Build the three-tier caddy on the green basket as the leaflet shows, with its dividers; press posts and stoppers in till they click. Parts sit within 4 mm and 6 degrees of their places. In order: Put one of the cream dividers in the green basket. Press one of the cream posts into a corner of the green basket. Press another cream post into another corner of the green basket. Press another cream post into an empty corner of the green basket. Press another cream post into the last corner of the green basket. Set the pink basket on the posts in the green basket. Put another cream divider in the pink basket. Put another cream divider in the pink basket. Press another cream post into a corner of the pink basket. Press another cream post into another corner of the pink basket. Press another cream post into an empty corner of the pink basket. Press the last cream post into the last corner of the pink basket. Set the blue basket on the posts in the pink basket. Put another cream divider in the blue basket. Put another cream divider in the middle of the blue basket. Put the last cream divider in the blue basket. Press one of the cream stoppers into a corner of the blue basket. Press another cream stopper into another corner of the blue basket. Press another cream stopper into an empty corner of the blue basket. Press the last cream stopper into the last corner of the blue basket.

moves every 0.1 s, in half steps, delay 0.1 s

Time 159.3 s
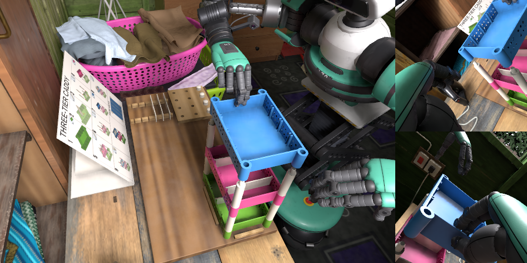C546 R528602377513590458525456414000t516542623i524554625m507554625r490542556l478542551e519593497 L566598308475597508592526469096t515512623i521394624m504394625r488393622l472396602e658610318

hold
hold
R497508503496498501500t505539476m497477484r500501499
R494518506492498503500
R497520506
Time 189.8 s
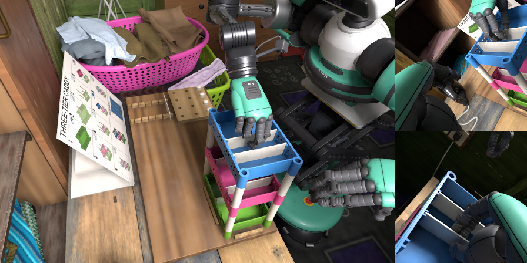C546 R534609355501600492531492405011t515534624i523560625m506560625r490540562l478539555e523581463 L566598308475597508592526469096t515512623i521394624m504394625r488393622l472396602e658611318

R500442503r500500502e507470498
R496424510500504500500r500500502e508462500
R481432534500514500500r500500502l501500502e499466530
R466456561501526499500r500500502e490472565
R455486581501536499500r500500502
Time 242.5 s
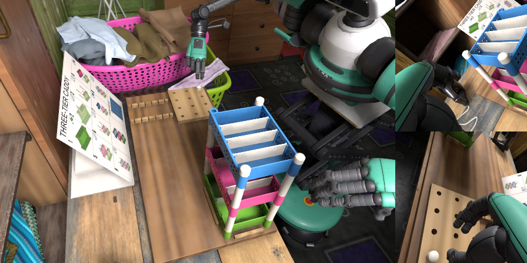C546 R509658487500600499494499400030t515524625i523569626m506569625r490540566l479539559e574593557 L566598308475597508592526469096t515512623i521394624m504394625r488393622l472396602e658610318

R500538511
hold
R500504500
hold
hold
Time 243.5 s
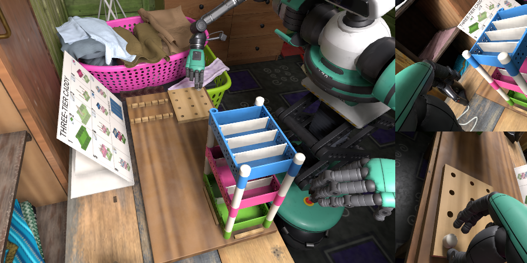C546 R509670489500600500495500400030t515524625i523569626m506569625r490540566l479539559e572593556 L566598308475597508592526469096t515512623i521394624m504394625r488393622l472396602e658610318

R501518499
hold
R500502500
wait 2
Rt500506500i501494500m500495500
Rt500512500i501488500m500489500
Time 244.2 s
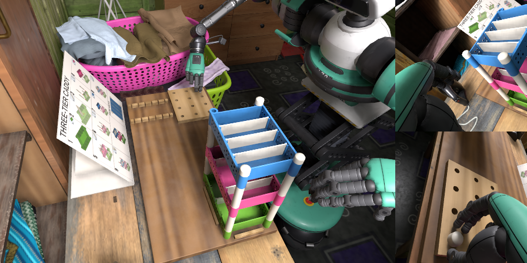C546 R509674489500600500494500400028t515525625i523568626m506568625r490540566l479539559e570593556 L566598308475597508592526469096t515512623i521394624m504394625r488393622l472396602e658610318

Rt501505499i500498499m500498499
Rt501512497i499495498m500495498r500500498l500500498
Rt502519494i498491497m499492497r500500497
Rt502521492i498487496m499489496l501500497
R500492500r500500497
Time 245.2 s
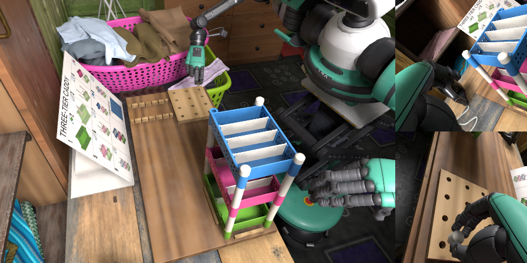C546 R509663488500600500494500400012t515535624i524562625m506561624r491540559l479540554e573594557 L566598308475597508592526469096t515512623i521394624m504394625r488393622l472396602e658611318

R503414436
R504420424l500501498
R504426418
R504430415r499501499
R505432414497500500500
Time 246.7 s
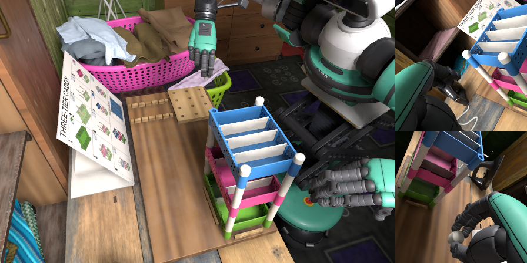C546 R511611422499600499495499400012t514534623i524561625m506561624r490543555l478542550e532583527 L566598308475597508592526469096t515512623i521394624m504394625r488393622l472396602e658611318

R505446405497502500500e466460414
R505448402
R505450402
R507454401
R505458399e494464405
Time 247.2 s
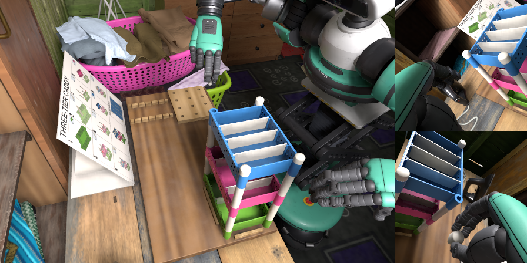C546 R512597396500600498494498400012t514535623i524561625m506561624r490543555l478542550e523574504 L566598308475597508592526469096t515512623i521394624m504394625r488393622l472396602e658611318

R505468405497500503500m500490495
R504482415
R502498438
R499512466
R500514489t502516495i499491497m500491496
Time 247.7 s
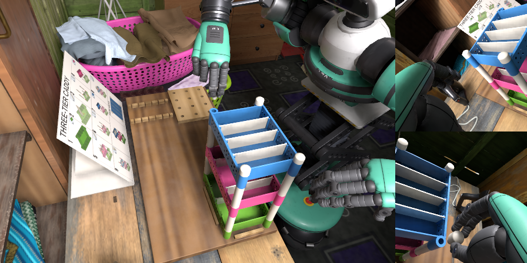C546 R513592375499600498494498400012t514534624i524561625m506561624r490543555l478542550e523568481 L566598308475597508592526469096t515512623i521394624m504394625r488393622l472396602e658611318

Rt502512496i499493498m500493497
R500502500
Rt501513496m499493497
hold
hold
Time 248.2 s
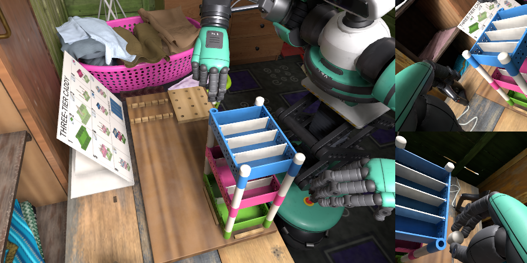C546 R513594374499600497494497400012t514534624i524561625m506561624r490543555l478542550e522569480 L566598308475597508592526469096t515512623i521394624m504394625r488393622l472396602e658611318

R507510507496500499500
R512520511
R507524507
R499520499499500499500
R494518494
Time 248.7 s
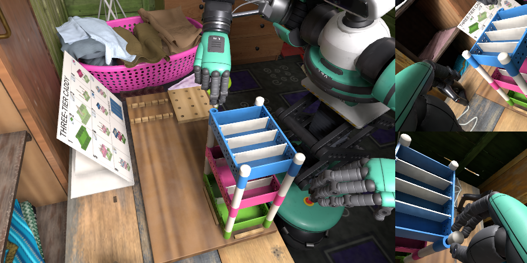C546 R514598375499600495494495400012t514534624i524561625m506561624r490543555l478542550e521572483 L566598308475597508592526469096t515512623i521394624m504394625r488393622l472396602e658611318

R493516493
R497514497
R501512501
R501508501t502515496i498492498m500492497
Rt502514496i498493498m500493497
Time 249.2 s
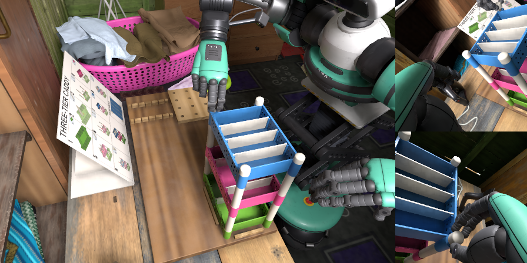C546 R514602375500600495494495400012t514533624i524561625m506561624r490543555l478542550e521574483 L566598308475597508592526469096t515512623i521394624m504394625r488393622l472396602e658611318

hold
hold
R501504501t503520493i499490496m500490495
R501510501t503521492i499489496
R499514501m499489495e500498503
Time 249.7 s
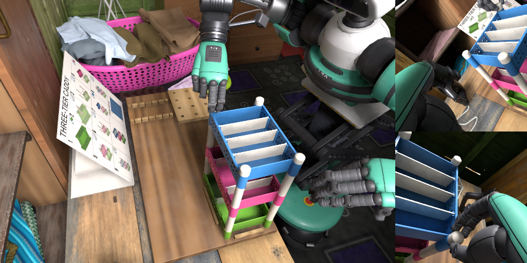C546 R514603375500600495494495400012t514534624i524561625m507561624r490543555l478542550e521574483 L566598308475597508592526469096t515512623i521394624m504394625r488393622l472396602e658611318

R500514500
R500518500t503522491m499488494
R500526500t504525490i497487496m500487494
R500530500t505528488i497486495m500486493
R500532500t505531486i497485494m500487494
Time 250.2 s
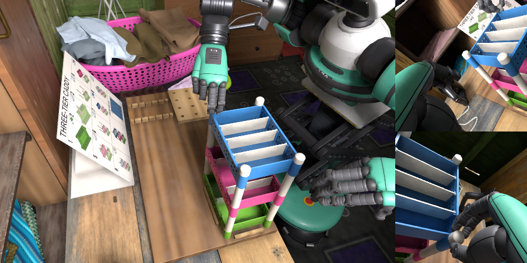C546 R514604375499600493493493400011t514534624i524561625m506560624r490543555l478542550e521574484 L566598308475597508592526469096t515512623i521394624m504394625r488393622l472396602e658611318

R500532500
hold
hold
R500524500t504523491i497489496m499489496
R500516500t501508498i499496499m500496499
R501508499t500499500i500501500m500501500
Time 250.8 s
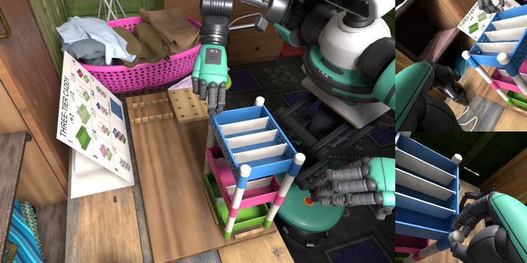C546 R514604375499600493493493400011t514535623i525561625m506561624r490543555l478542550e521574484 L566598308475597508592526469096t515512623i521394624m504394625r488393622l472396602e658611318

R501502499t500499500
R500500500t500499500i500502500m500502500
R500496500t501498500i500502500m500502500
R500492500t501494500i500506500m500506500r500499501l500499501
R501486499t501489500i499509500m500510501r500499502l501497503
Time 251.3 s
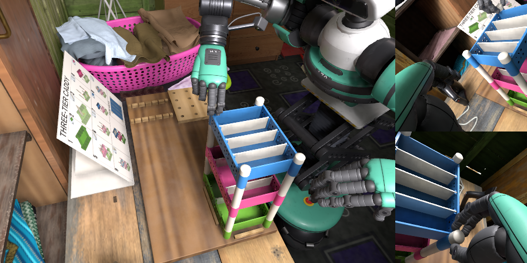C546 R514604375500600495494495400017t514532624i525564625m506563624r490543555l478542550e521574483 L566598308475597508592526469096t515512623i521394624m504394625r488393622l472396602e658611318

R500470500i499507500m500507501r500498506l500499504
R500454503r500499504l501499506
R500436517r500499507e509470505
R501428534l501499504
R497436564499500501500r500499504
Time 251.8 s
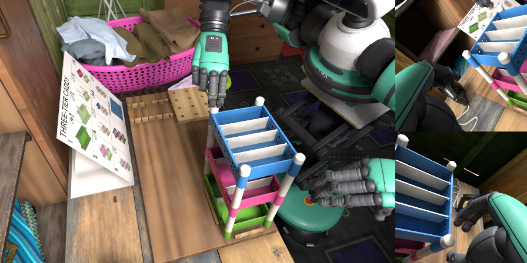C546 R514595376500600495494495400035t515521624i524572625m506572625r490541562l479540557e522570483 L566598308475597508592526469096t515512623i521394624m504394625r488393622l472396602e658611318

R495460592
R491478608499500499500l500500501
R492492609499500499500e512518597
R493514593e516518587
R497528572500500500500e514524572
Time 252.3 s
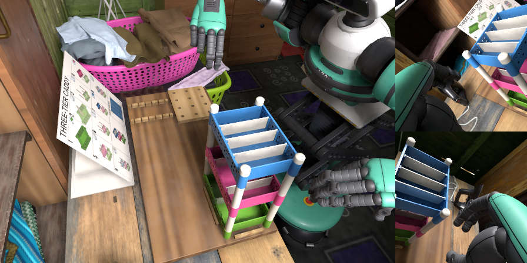C546 R512585401499600493493493400036t515521624i524572625m506572625r490540566l479539559e525571507 L566598308475597508592526469096t515512623i521394624m504394625r488393622l472396602e658611318

R498534542
R499528518
hold
hold
R500500500
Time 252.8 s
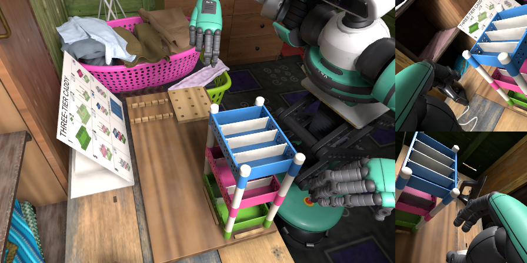C546 R512592408499600493493493400036t515521624i524572625m506572625r490540566l479539559e526575513 L566598308475597508592526469096t515512623i521394624m504394625r488393622l472396602e658611318

hold
hold
hold
hold
hold
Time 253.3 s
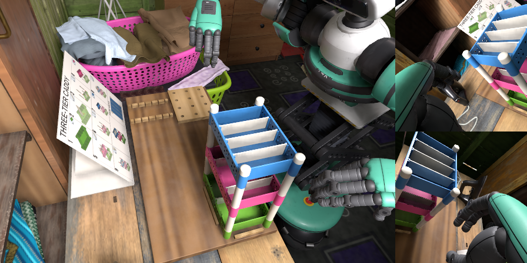C546 R512592408499600493493493400036t515521624i524572625m506572625r490540566l479539559e526575513 L566598308475597508592526469096t515512623i521394624m504394625r488393622l472396602e658611318

hold
hold
hold
hold
hold
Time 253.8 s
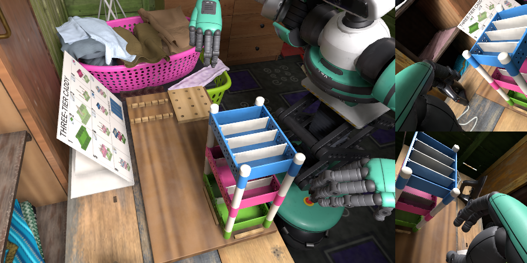C546 R512592408499600493493493400036t515521624i524572625m506572625r490540566l479539559e526575513 L566598308475597508592526469096t515512623i521394624m504394625r488393622l472396602e658611318

done
